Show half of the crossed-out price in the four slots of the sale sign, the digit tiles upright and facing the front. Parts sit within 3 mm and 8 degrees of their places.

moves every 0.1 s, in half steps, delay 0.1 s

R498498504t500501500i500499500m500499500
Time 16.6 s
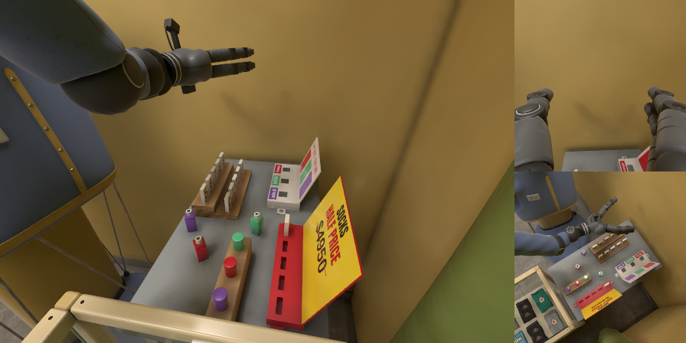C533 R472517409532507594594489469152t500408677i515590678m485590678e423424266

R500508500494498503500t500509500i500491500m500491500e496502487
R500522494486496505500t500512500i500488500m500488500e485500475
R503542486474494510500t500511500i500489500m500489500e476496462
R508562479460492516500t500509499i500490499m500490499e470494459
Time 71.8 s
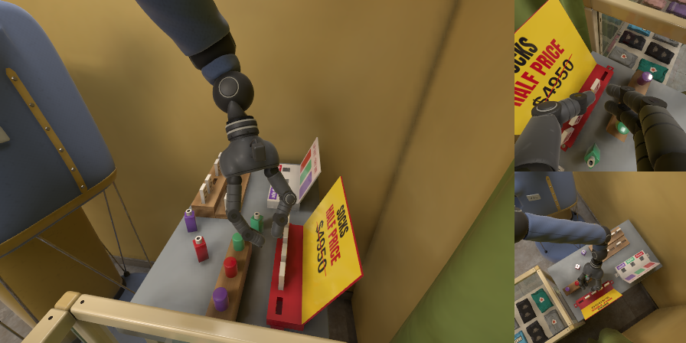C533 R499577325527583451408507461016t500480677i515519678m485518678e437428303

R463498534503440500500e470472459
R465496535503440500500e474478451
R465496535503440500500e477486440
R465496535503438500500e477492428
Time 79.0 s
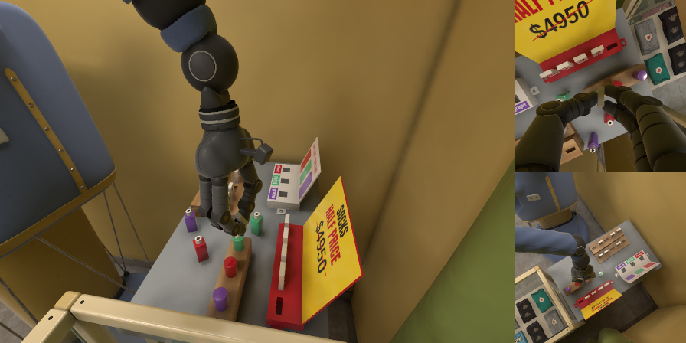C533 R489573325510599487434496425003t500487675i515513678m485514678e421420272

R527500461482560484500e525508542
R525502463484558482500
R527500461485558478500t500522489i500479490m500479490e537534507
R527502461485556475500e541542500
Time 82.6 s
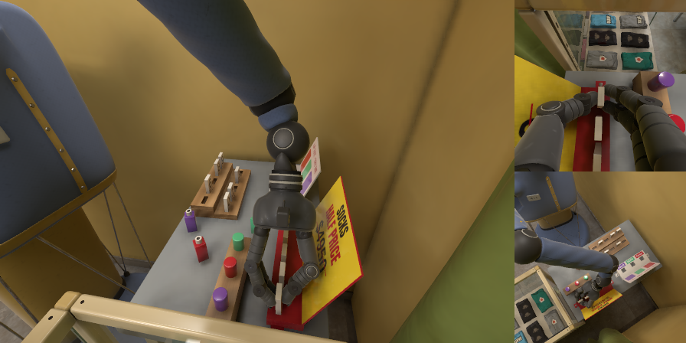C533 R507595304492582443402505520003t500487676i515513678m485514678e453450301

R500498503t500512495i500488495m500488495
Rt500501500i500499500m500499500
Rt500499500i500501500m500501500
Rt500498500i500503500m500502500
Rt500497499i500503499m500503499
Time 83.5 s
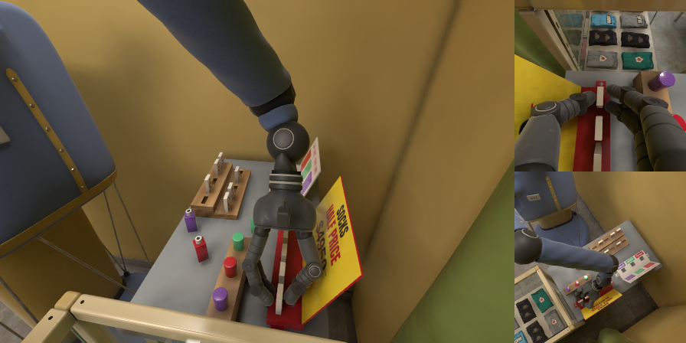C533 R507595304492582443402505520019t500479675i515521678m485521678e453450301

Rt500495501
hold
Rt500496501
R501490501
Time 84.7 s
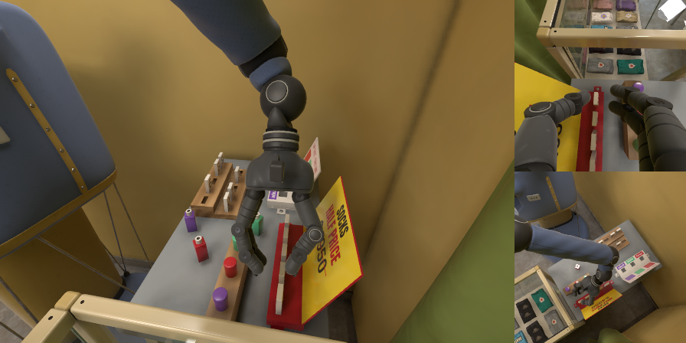C533 R503575307493582443402505519031t500472676i515526678m485525678e444437302

R457430545e454438554
R454430548e459450535
R456434544e464460520
R465446535
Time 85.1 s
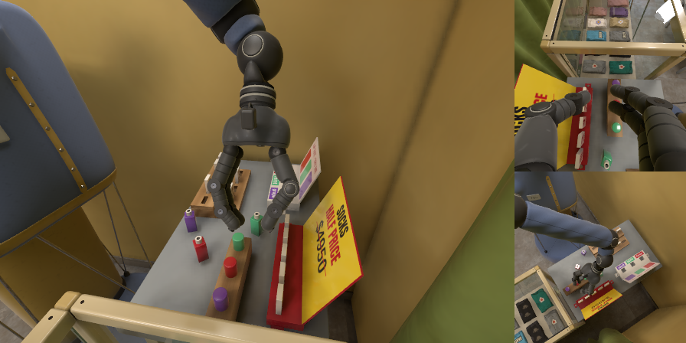C533 R494560317493581442402505519030t500473676i515526678m485525678e434423310

R475460526e477476522
R485476516e482482528
R493488510
hold
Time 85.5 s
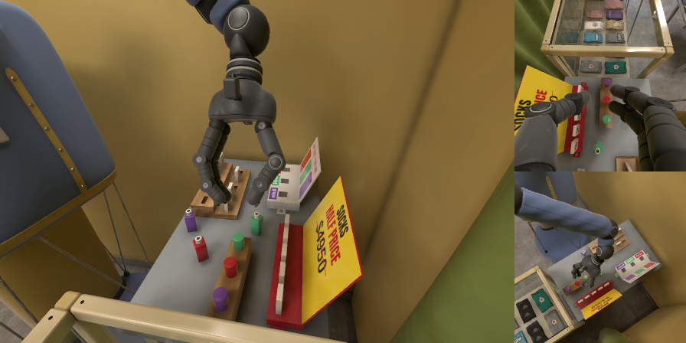C533 R489553322493582443402505519030t500473676i515526678m485525678e427416314

hold
hold
hold
hold
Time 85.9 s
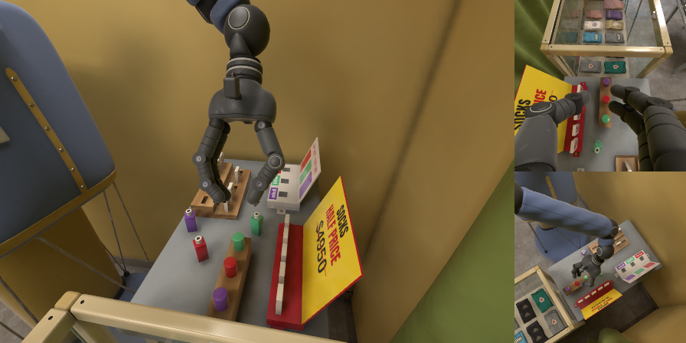C533 R489553322492582443402505520030t500473676i515526678m485525678e427416315

hold
hold
R499498501
hold
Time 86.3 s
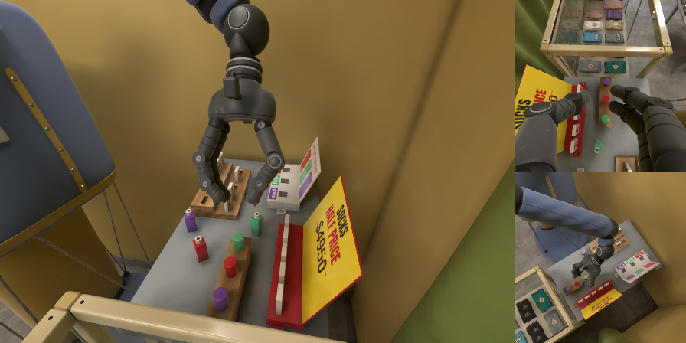C533 R489553322493582443402505520030t500473676i515526678m485525678e427416315

hold
hold
hold
hold
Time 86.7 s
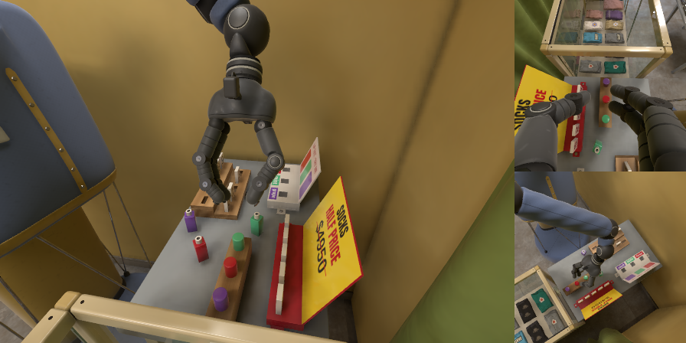C533 R489553322493582443402505520030t500473676i515526678m485525678e427416315

done
